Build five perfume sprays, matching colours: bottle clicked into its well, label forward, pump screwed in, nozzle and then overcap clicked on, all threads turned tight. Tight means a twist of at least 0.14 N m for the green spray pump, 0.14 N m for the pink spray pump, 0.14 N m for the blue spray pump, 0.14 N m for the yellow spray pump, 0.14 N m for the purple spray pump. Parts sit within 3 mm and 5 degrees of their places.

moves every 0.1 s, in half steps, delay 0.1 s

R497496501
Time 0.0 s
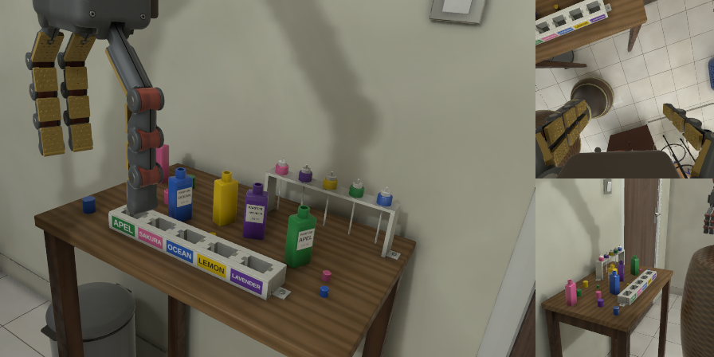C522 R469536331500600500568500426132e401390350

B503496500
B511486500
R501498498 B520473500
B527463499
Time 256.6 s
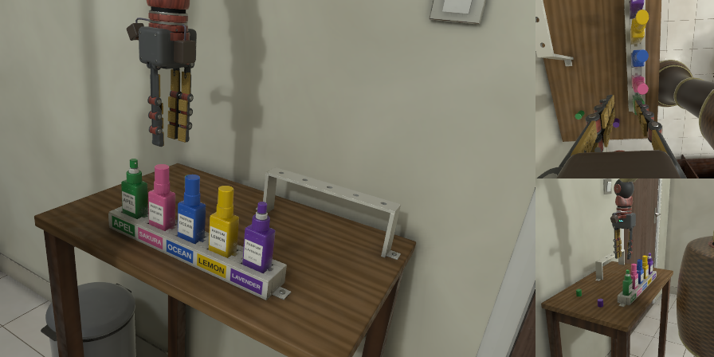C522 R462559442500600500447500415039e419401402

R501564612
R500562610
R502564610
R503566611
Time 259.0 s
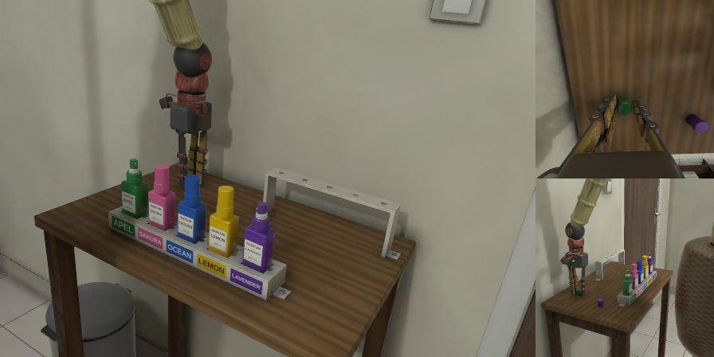C522 R464600491500600500448500415028e428446440

hold
hold
hold
R496488488500498500500
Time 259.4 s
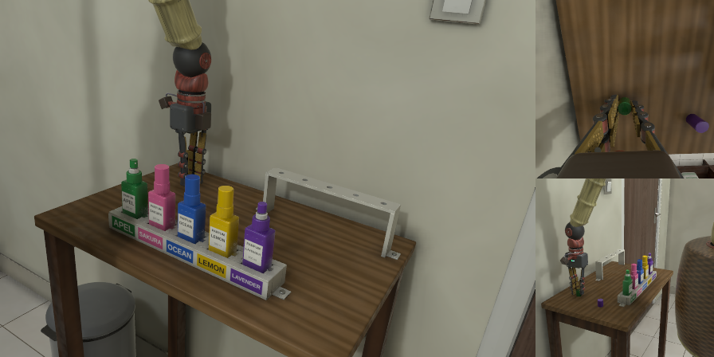C522 R464600491500600500448500415023e428446440

R493474474500496500500
R486452449500490500500
R476434424500484500500
R471422409500480500500
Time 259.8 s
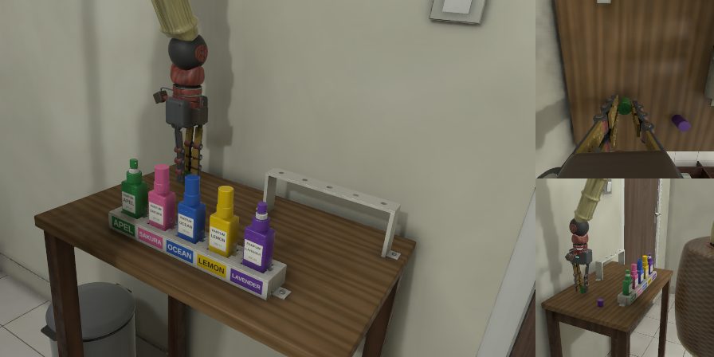C522 R462594485501600501452501412023e427440437

R470420402499480502500
R470422402497480501500
R470422402497478501500
R470422402497478501500
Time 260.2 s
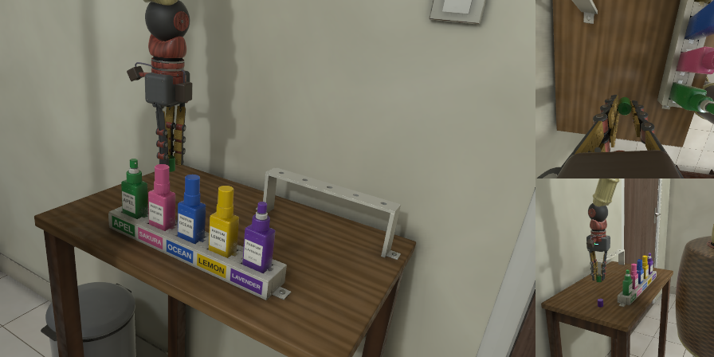C522 R455578465501600502466502406023e422421424

R472422403497480501500
R470424402497480503500
R471428409497480501500
R479442429497484501500
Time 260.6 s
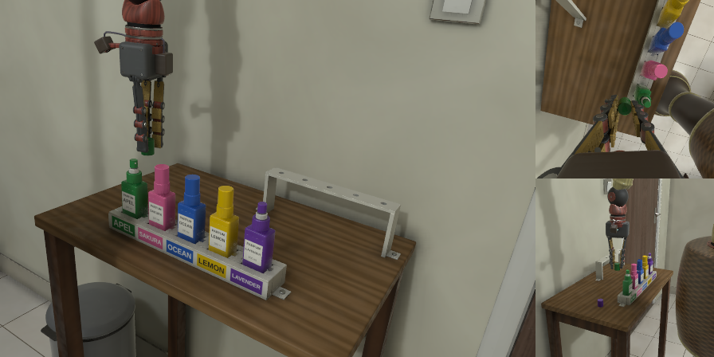C522 R449563445500600502480502402023e415404408

R486462454497490501500
R494480476
R501492492497498501500
hold
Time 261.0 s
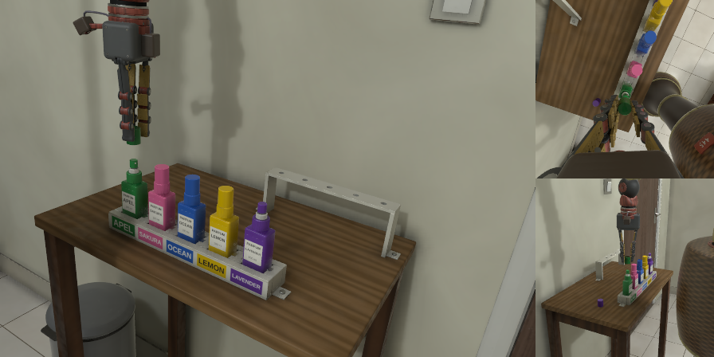C522 R446556436500600501486501401023e410396400

hold
R498510495
R496524494
R498538495
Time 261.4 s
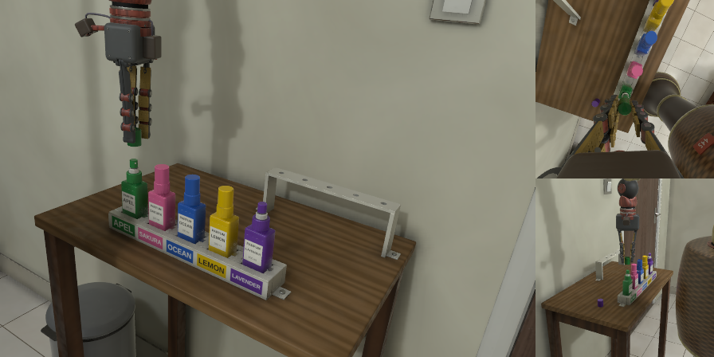C522 R446558436500600500487500401023e411397400

R501542498501502498500
R501538498501510498500
R499528497503520499500
R500516496502534501500
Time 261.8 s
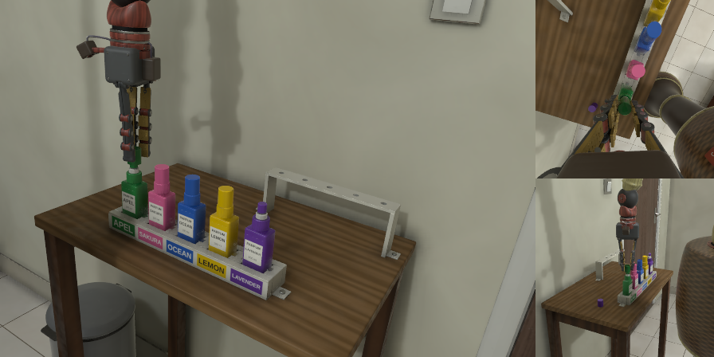C522 R446567437500600500482500402023e415402404

R500512496500544500500
R500508496500546500500
R499510497500540500500
R499510497500524500500
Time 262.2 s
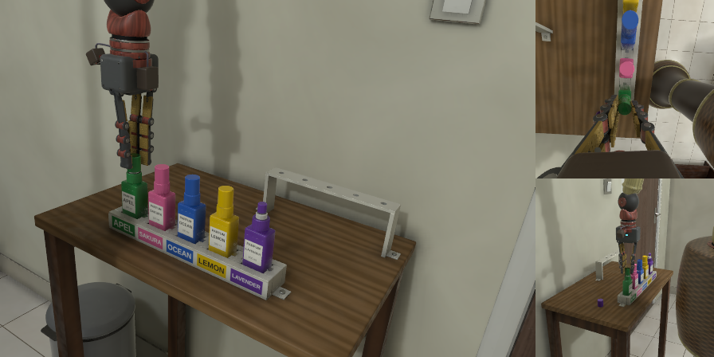C522 R446570436500600500454500411023e416405406

R498512495
R495518491
R495520491
R498514495
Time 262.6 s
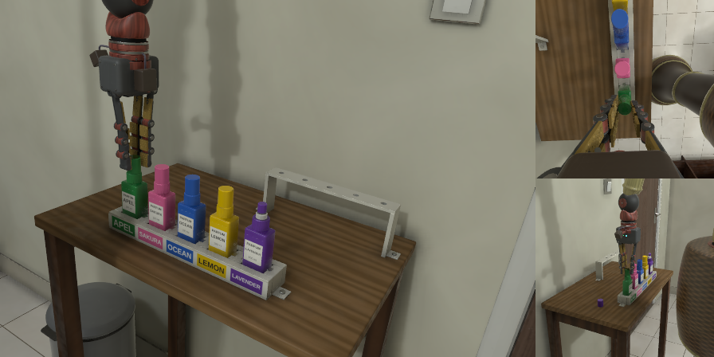C522 R446570436501600501447501415023e417405407

R500506496
hold
R500504496
hold
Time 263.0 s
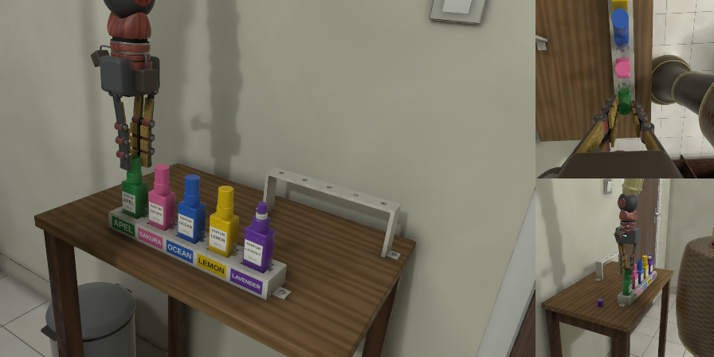C522 R446570436500600500447500415023e417406407

hold
R499500497
R501496498
R500494500
R501492498
hold
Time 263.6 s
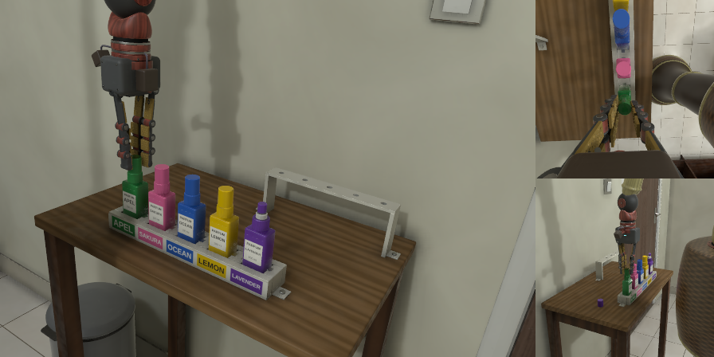C522 R446570437500600500448500415023e417405407

hold
hold
hold
R498508495
R494520493
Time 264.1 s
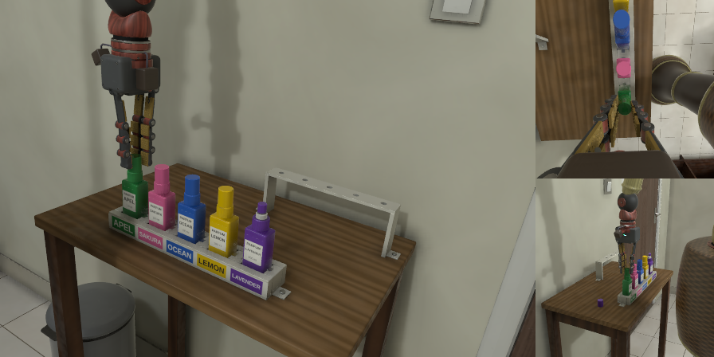C522 R446569437500600500448500415023e417405406

R493526491
R493528491
R496516494
R499502497499500502519
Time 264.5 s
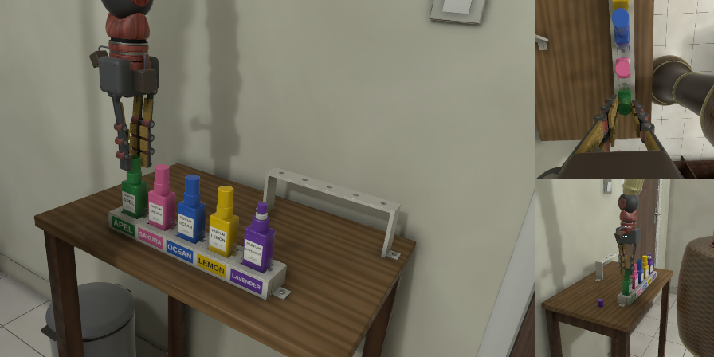C522 R446570437501600500448501415023e417406407

R499498497
hold
hold
hold
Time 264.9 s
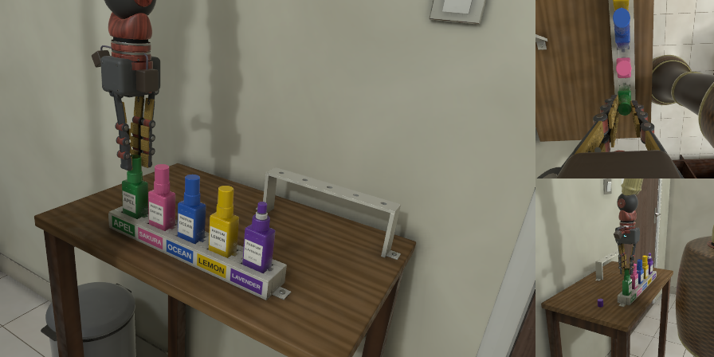C522 R446570437500600500448500415023e417406407

hold
hold
hold
R501498498
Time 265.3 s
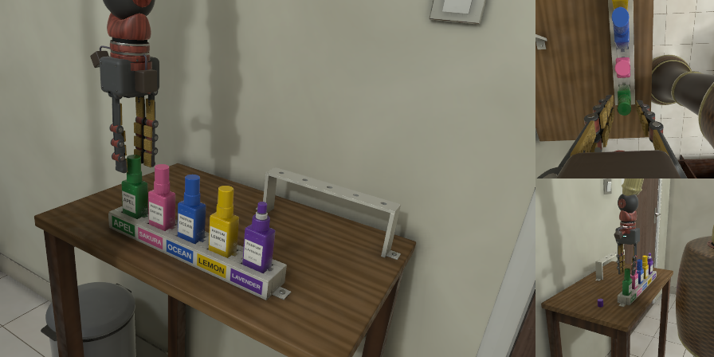C522 R446570437500600500448500415042e417406407

R501506496
R500518496
R500536496
R501546498
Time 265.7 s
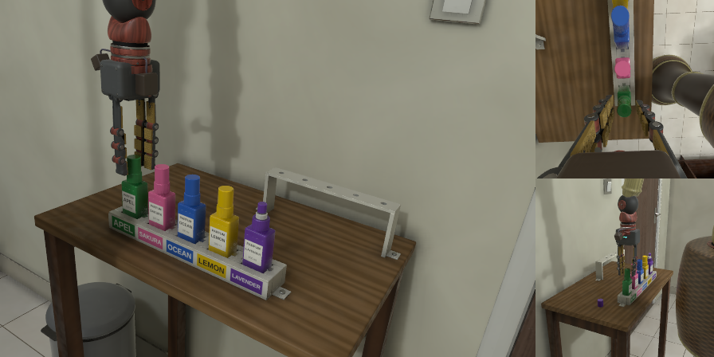C522 R446572436500600500448500415042e418407408

R501542498
R501528498501500498477
R500512496
R499502497
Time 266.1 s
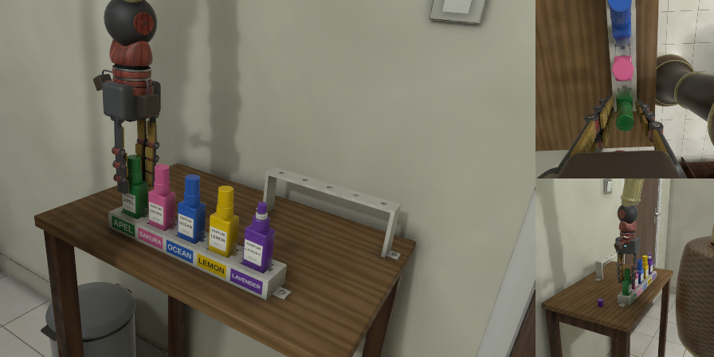C522 R446581437500600500448500415042e422414412

R499498497
hold
hold
hold
